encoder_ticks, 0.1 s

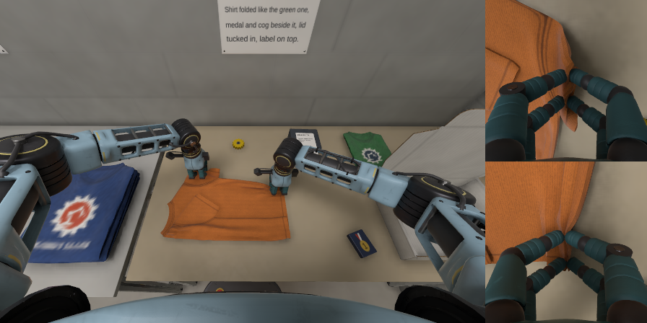R joints 53 33 -80 90 56 -78 57, 464 -128 32, 5 0 -100, 100 0 5, 0, tips 19 -9 129, 19 7 128, -19 8 128, -19 -7 128. L joints 76 33 -104 81 -102 65 53, 515 162 56, 5 0 -100, 100 0 5, 0, tips 19 10 129, 19 -6 127, -19 -8 129, -19 8 129. Torso joints 780. Base. Head 0 54. Camera 128 0 669, 58 0 -81, 0 -100 0
2646,2426,1143,3072,2689,1163,2700,0,19,-9,129,19,7,128,-19,8,128,-19,-7,128,2909,2426,867,2974,887,2787,2647,0,19,10,129,19,-6,127,-19,-8,129,-19,8,129,780,0,0,2048,2048,2667

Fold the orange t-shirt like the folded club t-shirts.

2641,2457,1139,3143,2652,1164,2743,0,19,10,118,19,-20,110,-19,-20,110,-19,21,110,2940,2493,852,3121,830,2791,2739,0,19,-9,119,19,19,111,-19,21,109,-19,-20,110,780,0,0,2048,2048,2667
